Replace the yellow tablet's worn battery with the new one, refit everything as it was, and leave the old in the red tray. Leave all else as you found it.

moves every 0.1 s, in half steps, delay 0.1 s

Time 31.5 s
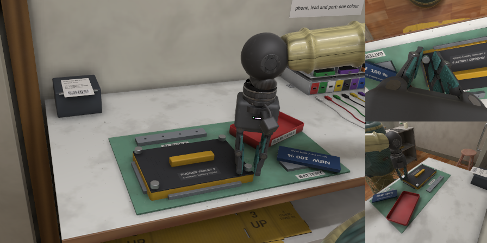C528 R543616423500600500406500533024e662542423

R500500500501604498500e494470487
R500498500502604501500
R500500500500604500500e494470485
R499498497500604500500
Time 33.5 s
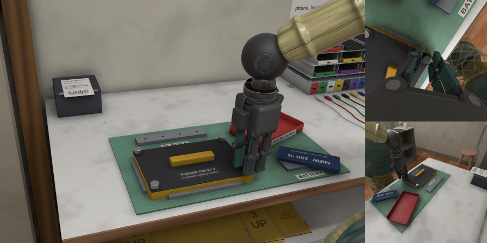C528 R543616423500600500533500405018e639493392

R500500500500502500500
R500500500500446500500e528530530
R500500500500406500500e547552549
R500500500500392500500e548560551
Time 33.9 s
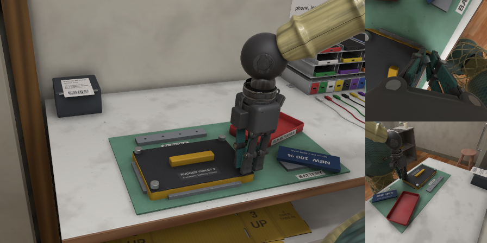C528 R543616423500600500560500420013e643498397

R500498500500390500500
R498498499498390499500e540560546
R499498497498390499500
R500500500499392502500e532556538
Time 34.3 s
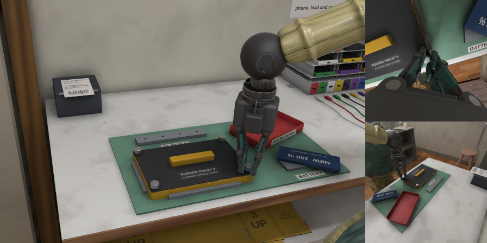C528 R543616423501600500600499492013e651510406

R498498499499392502500e528556536
R498498499500390500500e523552533
R498500499500392500500
R498500499499394502500e519546525
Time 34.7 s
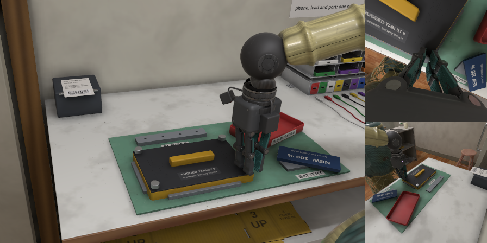C528 R543616423501600500573499568013e656521413

R499498497497396501500
R498498499498396499500e513544523
R499498497500396500500
R498498499499396502500e511538518
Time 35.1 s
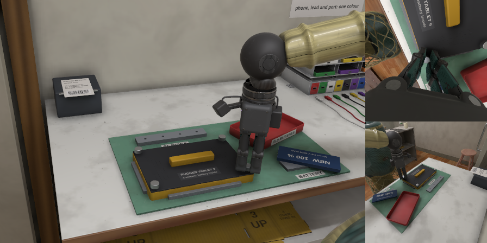C528 R543616423500600500502500600013e659531418

R498498499499396502500e511538518
R498498499499396502500
R498498499500396500500e510534516
R498498499500398500500
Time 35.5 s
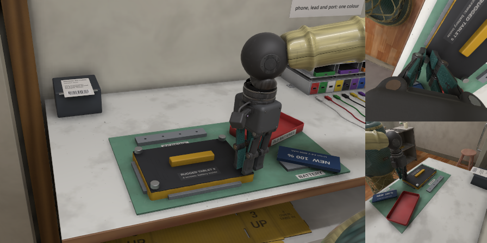C528 R543616423500600500429500571013e661538422

R498498499500398500500e506534515
R498498499500396500500
R498498499499396502500e505532512
R498498499500396500500
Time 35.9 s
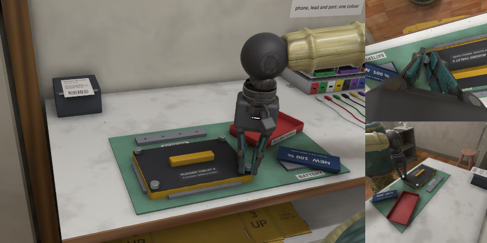C528 R543616423500600500400500499013e662545425

R498498499500396500500e503530511
R498498499498396499500
R498500499498396499500e503528511
R499498497500416500500
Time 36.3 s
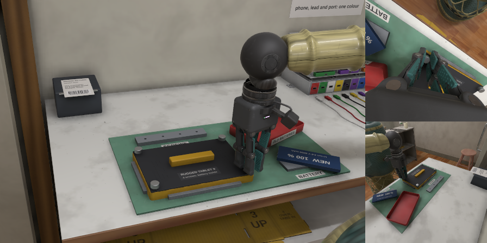C528 R543616423501600500431501428013e662551427

R499498497499458502500
hold
hold
R498498499500502500511
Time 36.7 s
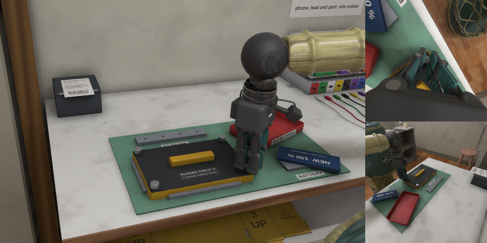C528 R543616423500600500446500416013e663552428

R498498499500508500500
R498500499500546500500e501494498
R501500498500584500500
R501500498500600500500e501474490
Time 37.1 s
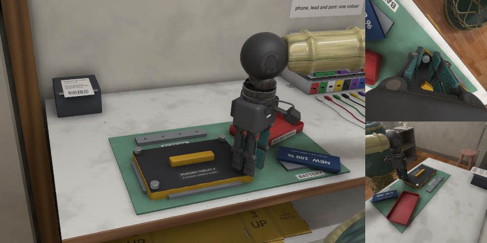C528 R543616423500600500421500439024e662550427

R501500498500604500500
R500500500500604500500e497476491
R498498499500604500500
R500500500500604500500e497472489
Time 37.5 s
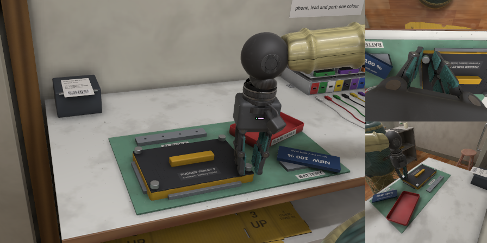C528 R543616423500600500401500514024e662544424

R500498500500602500500
R500500500500602500500e498470487
R498500499500604500500e494472487
R500500500500604500500
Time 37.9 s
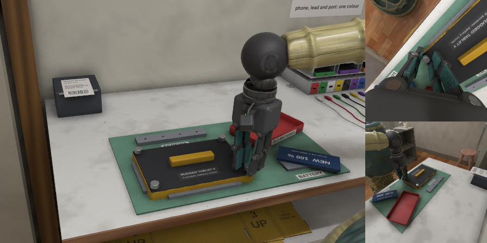C528 R543617423500600500441500581024e661537422

R500498500500604500500e493466483
R499498497501604498500
R498500499501602498500e488466486
R500498500500602500500
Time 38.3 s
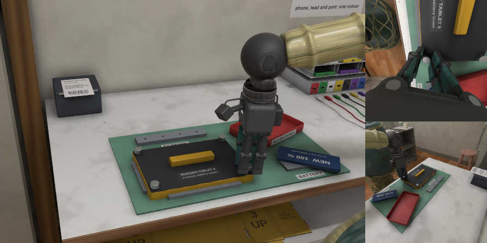C528 R543616423501600500516500599024e659529418

R500498500500604500500e490462480
R500498500500604500500
R498500499500606500500e485458476
R500500500500608500500e483458475
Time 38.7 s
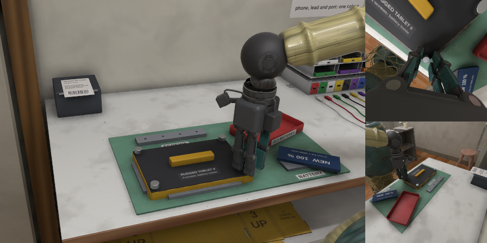C528 R543616423500600500582500557024e656520413

R500500500500608500500e480454470
R500498500501608498500e477450467
R501498498501608498500e473448466
R500498500500608500500e470446463
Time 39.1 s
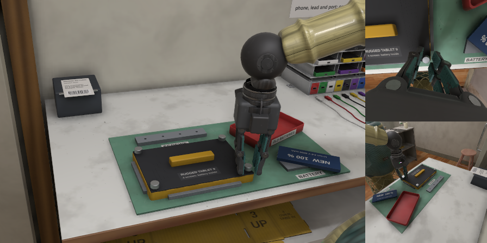C528 R543616423500600500597500477024e651509406

R500498500500608500500e467446458
R498500499500608500500e460444455
R498500499503608499500e455444452
R500498500503596499484
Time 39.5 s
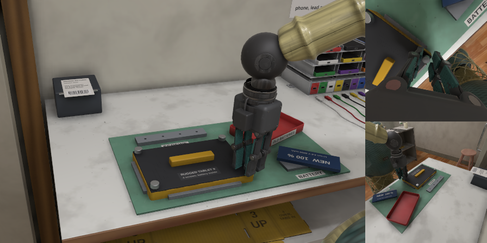C528 R543616423500600500548500412024e642497396

R500498500500554500500
R500498500500502500500
R500500500500446500500e530530531
R500500500500406500500
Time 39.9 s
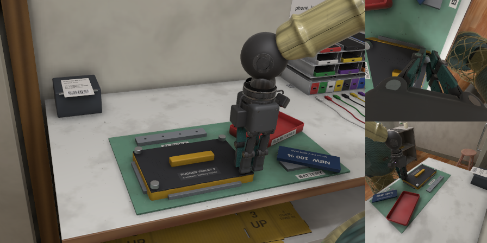C528 R543616423501600500543500410013e641496395

R500500500499392502500e548560551
R500500500500390500500e547564551
R498500499498390499500
R498500499498390499500e533558540
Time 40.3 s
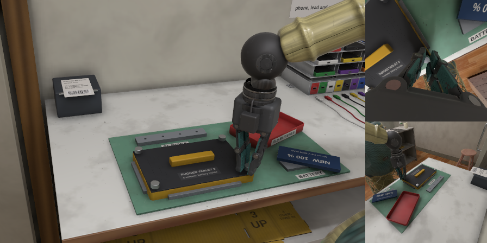C528 R543616423501600500596500471013e650508405

R498500499499390502500
R500500500499390502500e529556535
R498500499500392500500
R498500499500392500500e518548529
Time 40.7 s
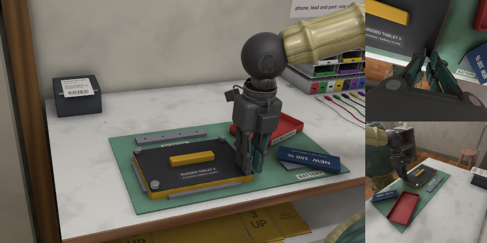C528 R543616423500600500586499552013e656519412

R498500499500394500500
R498500499498396499500e515546526
R498498499498396499500
R498498499499396502500e513540519
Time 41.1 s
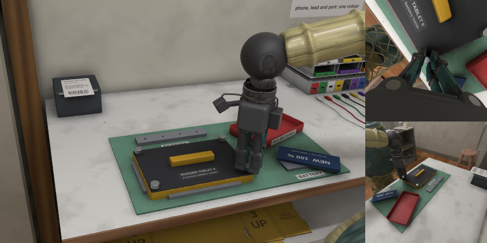C528 R543616423501600500521500598013e659529418

R498498499499396502500
R498498499500396500500e509538518
R498498499500396500500
R498498499499396502500e508536515
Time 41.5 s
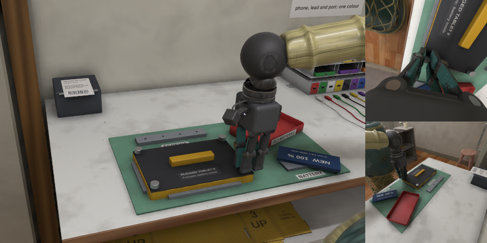C528 R543616423500600500445500583013e661537421

R499498497499396502500
R498498499500396500500e506534515
R498498499500396500500
R500500500498398499500e504532514
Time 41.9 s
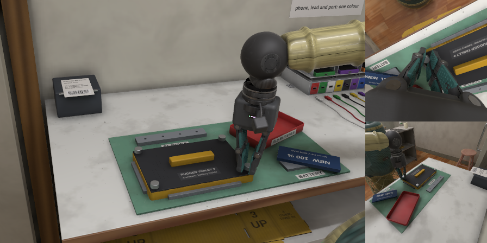C528 R543616423500600501402500519013e662544424

R501500498498398499500
R500502500500396500500e503530511
R498500499500396500500
R498500499500396500500e501528511
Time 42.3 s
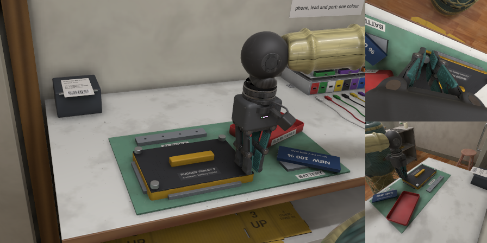C528 R543616423500600500418500443013e662550427

R499496497500416500500
R500494500500458500500
R500492500
R498492499
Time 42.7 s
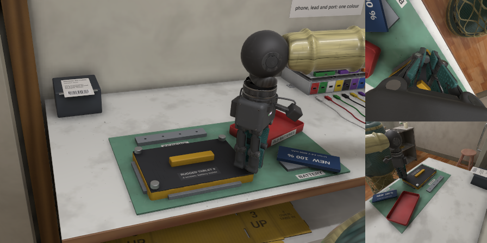C528 R543615423500600500446500416013e663552428

R498494499
hold
hold
hold
R497486503500516500500
